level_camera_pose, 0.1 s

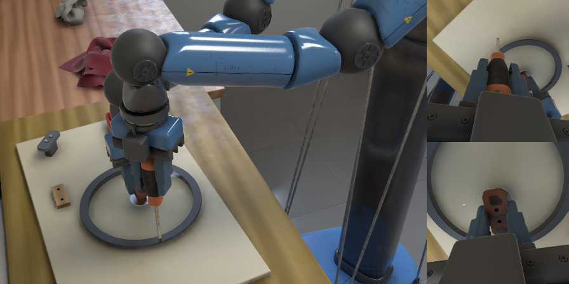R -158 733 797, 0 100 0, -91 0 -41, 27. L -103 583 637, 0 100 0, -92 0 38, 29. Base. Camera 801, -1 62 78, 100 1 0
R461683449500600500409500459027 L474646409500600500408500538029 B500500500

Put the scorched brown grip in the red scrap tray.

R460683449500600500403500477001 L474646409500600500408500538019
